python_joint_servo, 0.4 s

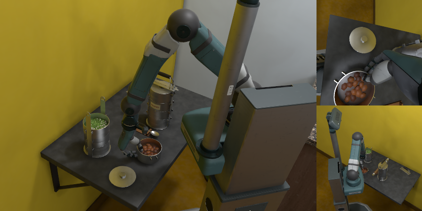R joints -71 42 120 18 -24, 180 345 40, 5 -60 -80, -6 80 -60, 13, tips 15 33 125, 22 61 126, 4 60 126. Torso joints 690. Base. Camera -683 583 964, 75 -27 -60, -27 -96 9
arm.servo_j([-1.236, 0.731, 2.092, 0.312, -0.413])
arm.gripper.move(0.013)
arm.move_thumb(0.015, 0.033, 0.125)
arm.move_index(0.022, 0.061, 0.126)
arm.move_middle(0.004, 0.060, 0.126)
torso.move(0.690)
base.move(0.000, 0.000, 0.000)

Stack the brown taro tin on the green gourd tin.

arm.gripper.move(0.000)
arm.move_thumb(0.015, 0.035, 0.124)
arm.move_index(0.021, 0.051, 0.126)
arm.move_middle(0.004, 0.059, 0.125)
